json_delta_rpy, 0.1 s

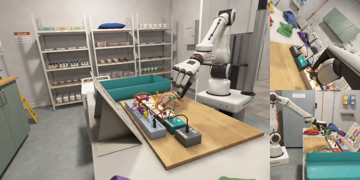R 633 93 144, 38 -15 -91, 90 28 33, 1, tips 22 50 177, 23 80 178, 9 64 89, -15 61 80, -31 59 72. Base. Camera 1194 536 388, -53 -80 -29, -82 57 -6

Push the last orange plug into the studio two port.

{"arm": {"position": {"x": 4.3, "y": -4.2, "z": 2.7}, "rotation": {"roll": -3.4, "pitch": -0.2, "yaw": -2.9}}}
